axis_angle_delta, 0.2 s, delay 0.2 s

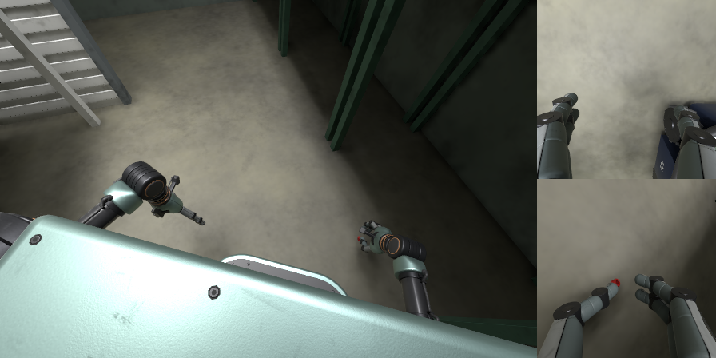R 439 -278 72, 42 15 -89, 90 -21 39, 23, tips 0 -20 145, 12 19 147, -12 20 147. L 293 359 219, 0 0 -100, 0 -100 0, 126, tips 0 75 145, 12 -74 147, -12 -74 147. Base. Camera 116 17 900, 49 12 -86, 25 -97 0

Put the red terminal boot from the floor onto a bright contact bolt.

right position: -0.1 0.0 -1.5; rotation: 0.59 -0.16 -0.79 36.8; gripper: 2.3; thumb: 0.0 0.0 0.0; index: 0.0 0.0 0.0; middle: 0.0 0.1 0.0
left rotation: 0.29 -0.96 0.03 0.1
base: 0.0 0.0 0.0
